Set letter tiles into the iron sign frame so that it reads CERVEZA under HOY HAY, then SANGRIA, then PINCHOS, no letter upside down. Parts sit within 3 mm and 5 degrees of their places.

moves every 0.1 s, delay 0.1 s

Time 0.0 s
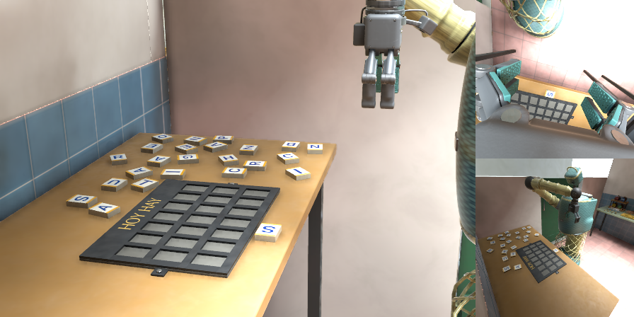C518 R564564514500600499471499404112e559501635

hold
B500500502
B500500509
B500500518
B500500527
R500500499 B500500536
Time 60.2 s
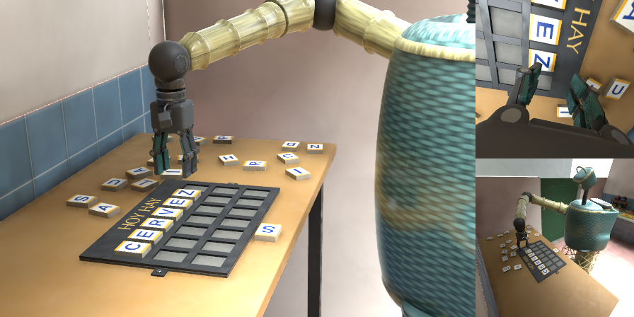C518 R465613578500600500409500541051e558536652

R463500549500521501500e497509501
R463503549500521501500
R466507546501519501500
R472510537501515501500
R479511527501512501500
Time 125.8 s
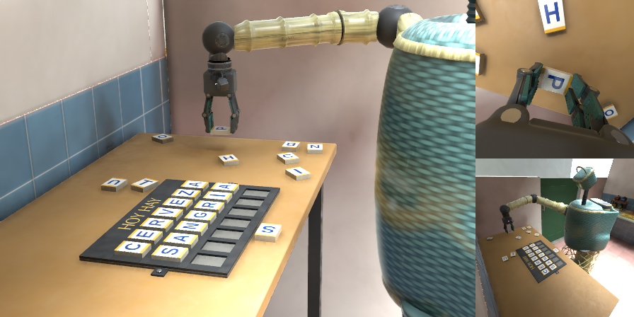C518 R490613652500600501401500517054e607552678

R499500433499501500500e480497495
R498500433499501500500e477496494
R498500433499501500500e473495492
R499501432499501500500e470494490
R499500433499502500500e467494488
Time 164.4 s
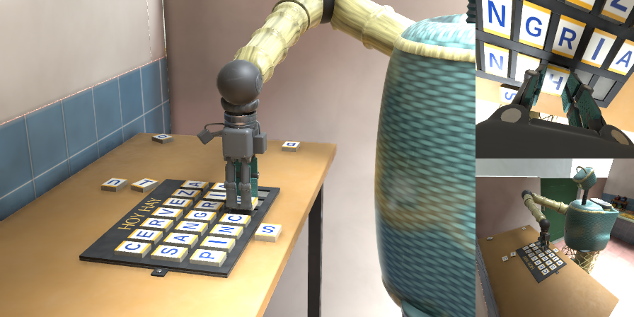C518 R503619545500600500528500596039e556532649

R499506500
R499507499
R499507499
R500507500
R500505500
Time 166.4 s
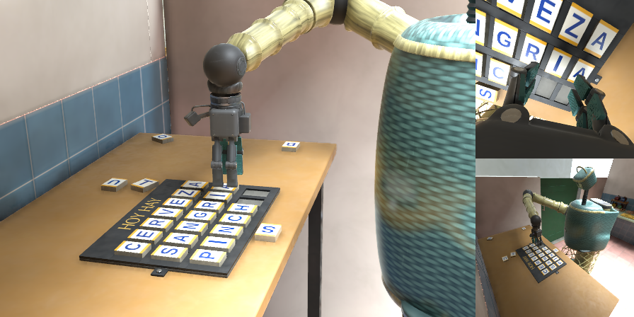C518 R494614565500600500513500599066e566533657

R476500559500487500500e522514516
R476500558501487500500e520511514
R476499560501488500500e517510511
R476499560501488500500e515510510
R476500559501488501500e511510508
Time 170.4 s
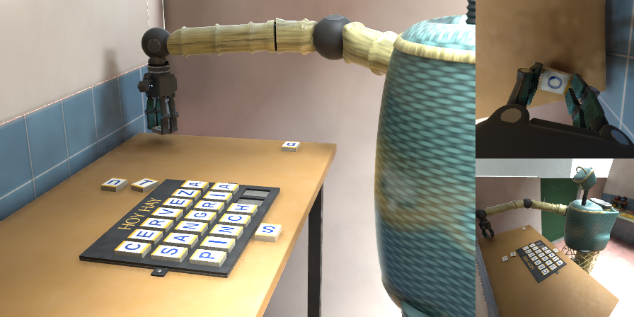C518 R447618683500600500433500574054e566557663

R519488460499495499500
R524495448499494499500
R527499442499493499500e526496512
R529500440499492499500
R529501439499492499500
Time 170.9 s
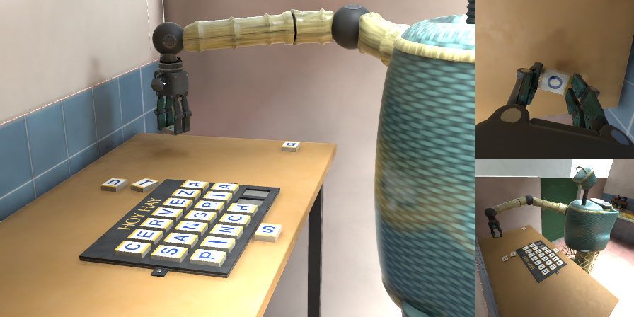C518 R459613658500600501425499566054e578551668

R528501439499492499500
R528500439499493499500
R528500438499493499500e508498503
R528501439499492499500e504501502
R529501440499492499500
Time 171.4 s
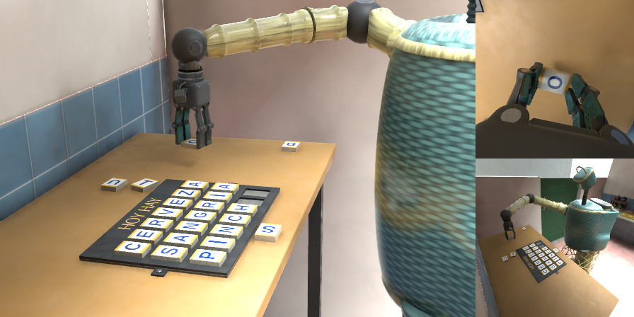C518 R474613626500600501416499555054e585548671

R529501439499492499500
R528500439499492500500
R528500440499493500500e491495495
R528500439499493499500e485498493
R528501439499492499500
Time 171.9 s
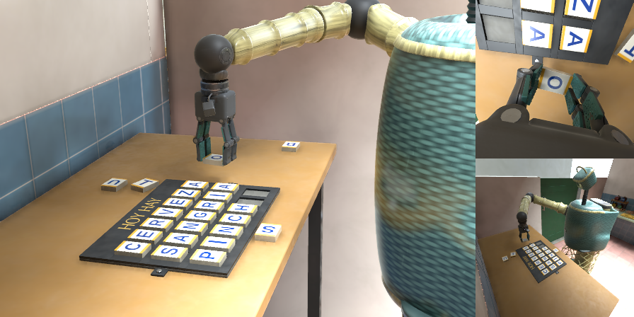C518 R490614593499600501409499542054e584545670

R527502440499492499500
R526505444499493499500
R523508451499494499500e476500488
R518511462499495499500e479504490
R513511472499496500500e483505491
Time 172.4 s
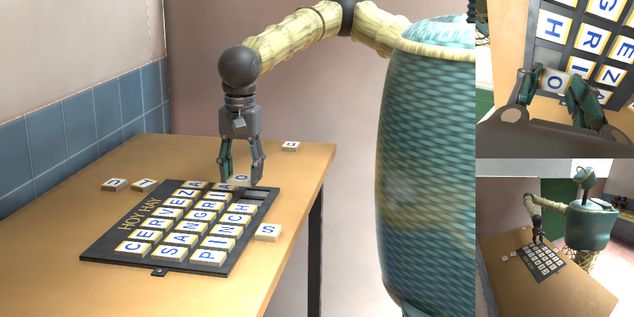C518 R504617563500600500404500529054e570542662

R508509483e490505495
R503506492
R501503498500500499500
hold
hold
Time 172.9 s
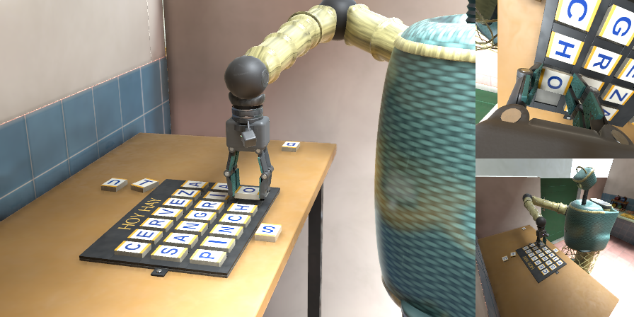C518 R506620558500600500404500528054e567544661

R500502499
R500506499
R499508499500499500500
R500508500
R500507500
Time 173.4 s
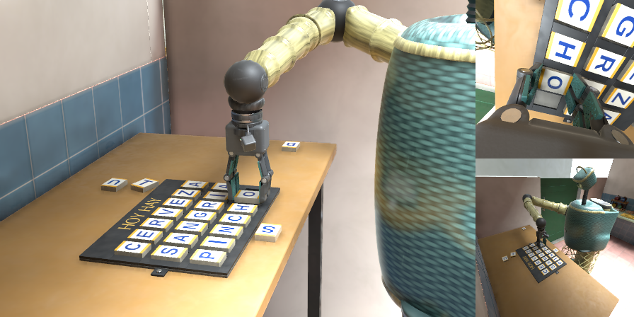C518 R506623558501600500404500527054e566545661

R500505500
hold
R500500499
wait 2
R500500500500500500510
R500500500500500500504
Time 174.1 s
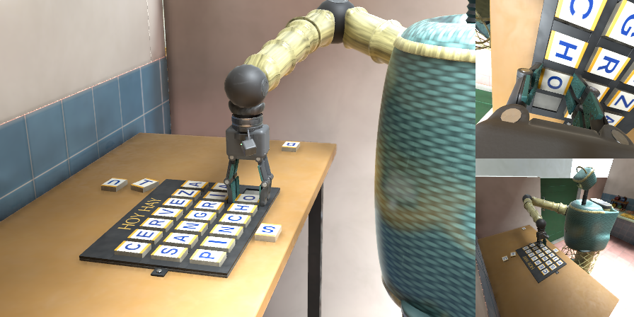C518 R506624558500600500404500527054e566546661

hold
R500496499
R500490499
R500483498500499500500
R501479497500496500500
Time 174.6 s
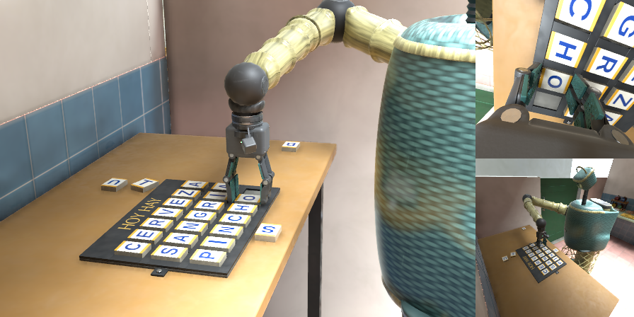C518 R506621558500600500404500527058e566543660

R502480492500490500500e498493497
R502483486500484500503e493496495
R504490480500477500500e487498491
R505495475500470500500e482500488
R506499472500466500500e478504486
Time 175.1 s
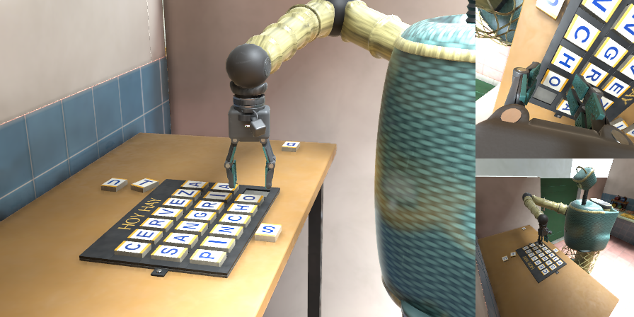C518 R507613552500600500400500503061e564541658

R506500470500465499500e475507484
R506501470500465499500e475507483
R506501470500465500500e476506483
R506500471500465500500e477506483
R506501471500465500500e477508482
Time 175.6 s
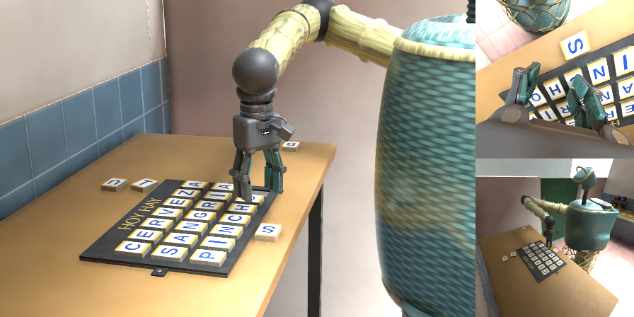C518 R511613536500600500419500441061e551543649

R506505473500468500500
R505508476500472500500
R504510481499478499500
R503511487499484499500
R502509493500491500500
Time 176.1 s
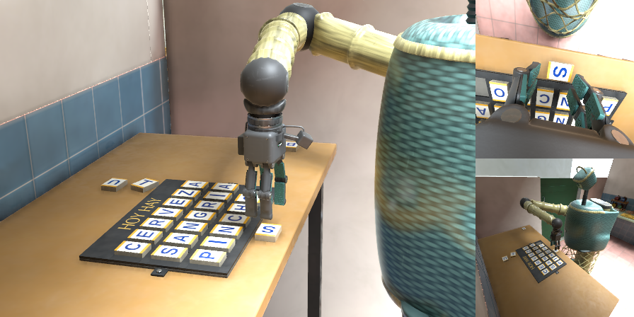C518 R514615523500600500463500407061e540548640

R501506497500496500500
hold
R500501500
hold
hold
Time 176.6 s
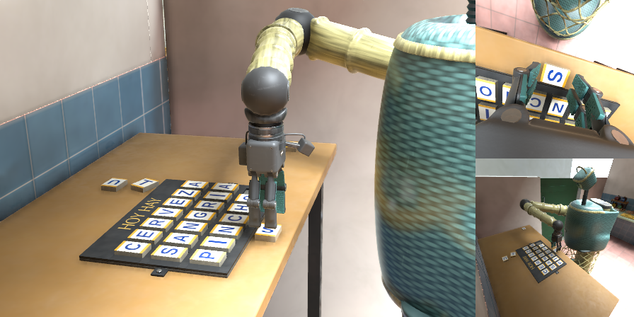C518 R514618521500600500472500404061e538550638

R500504500
R500509499
R500513499
R499514499
R500510500e498509499
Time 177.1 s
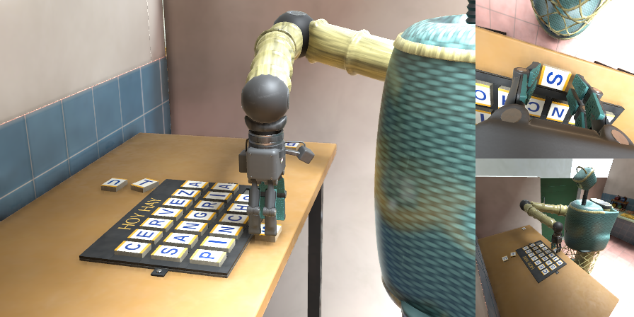C518 R514623521500600500472500404061e537551638

R500506500500500501487
hold
R500501500500500500500
R500500500
hold
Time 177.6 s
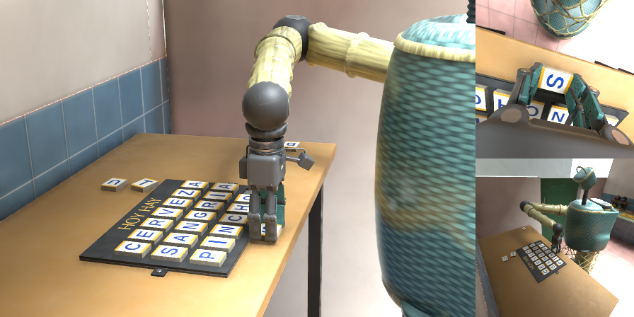C518 R514625521500600500472500404054e537554638

R500496499
R500491499
R500484501500501500500
R500480504500503500500
R500479511500509500500
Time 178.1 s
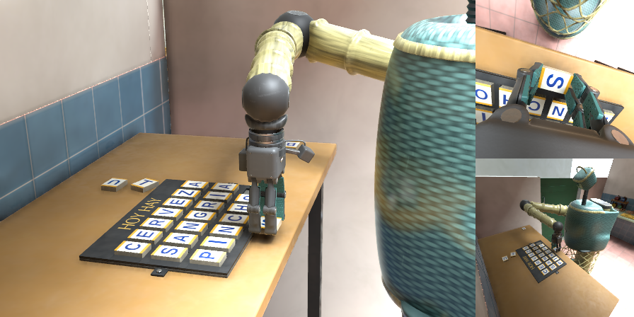C518 R514620521500600500471500404054e537551638

R499482519500516500500e517490514
R498489527500524500500e523494521
R497495534500531500500e528496525
R497498538500534500500
R497499540500535500500
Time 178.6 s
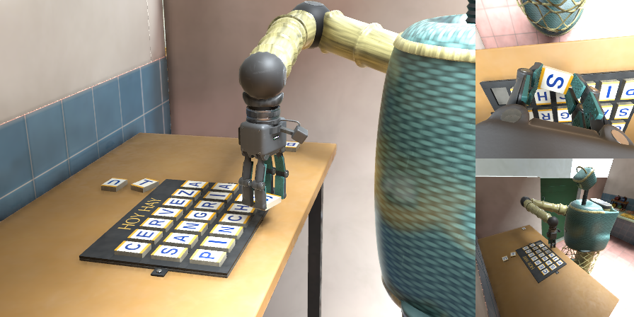C518 R513614535500600500434500425054e548547648

R497500540500535500500
R497500540501536500500e534496523
R497500540501536500500e533497520
R497501539500534500500e533498518
R497504536500532500500e530499516
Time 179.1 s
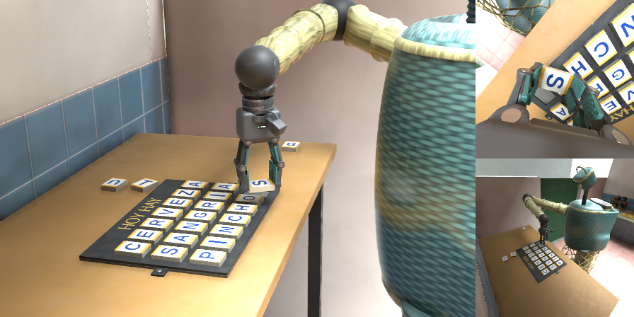C518 R511614557500600500402500483054e567544661

R497507532500529500500e525502513
R498509524501522500500e518504510
R499510517501515500500
R499508510501509500500
R499505504500504500500
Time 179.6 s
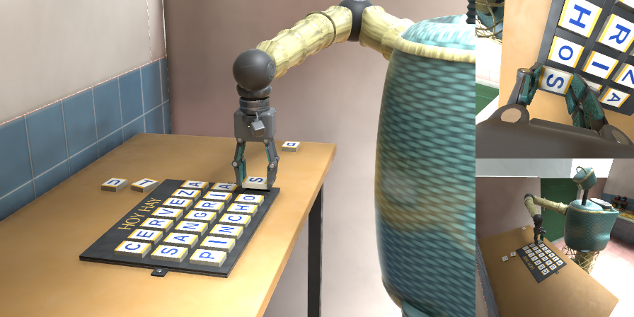C518 R510619571500600500403500525054e579546668

hold
hold
R500500500
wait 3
R500502500
R500506500
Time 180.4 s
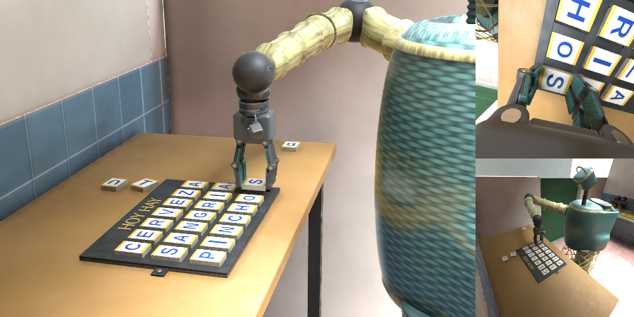C518 R510620572500600500404500527054e580547668

R500508500
R500508500500501501500
R500506500
R500505500500500500500
hold
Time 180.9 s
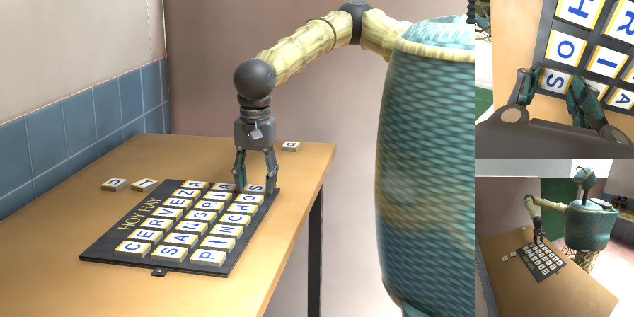C518 R510624572500600500404500528054e580548669

hold
hold
R500500500500500500510
R500500500500500500504
R500499499
R500496499
